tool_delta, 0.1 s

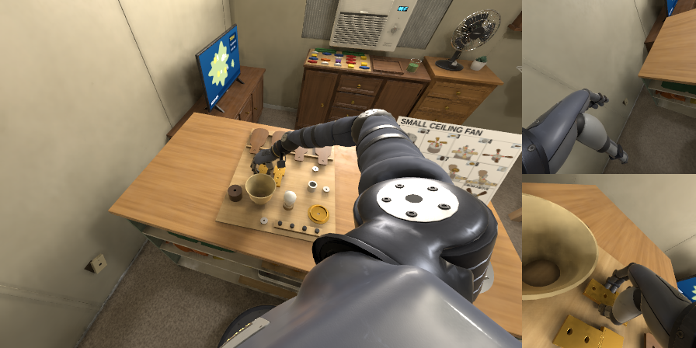R 5 690 574, 0 100 -1, -98 0 21, 28, tips 15 25 124, 23 67 125, 5 67 125, -10 40 59, -21 39 54. L -466 283 -36, 0 100 0, 64 0 -77, 96, tips 15 12 123, 21 -106 124, 4 -106 125, -13 -107 122, -28 -104 102. Base. Head -40 50. Camera 715, 0 77 64, 100 0 0

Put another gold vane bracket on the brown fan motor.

R499500468500500500485t504537485i498480493m500481492r500501499l500500499 L500500500 B500500500 E500500
